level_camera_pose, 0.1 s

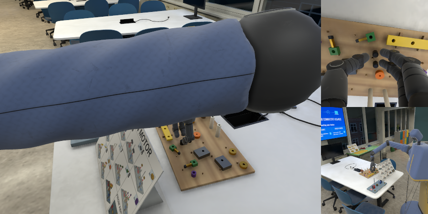R 86 591 661, -1 100 4, -33 -4 94, 24, tips 0 -24 176, 15 22 178, -15 22 178. Base. Camera 650, 0 56 83, 100 1 0
R522648415499600504467496594024t500500500i500500500m500500500 B500500500

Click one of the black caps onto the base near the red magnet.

R522652415499600504467496594019t500503500i500495500m500495500
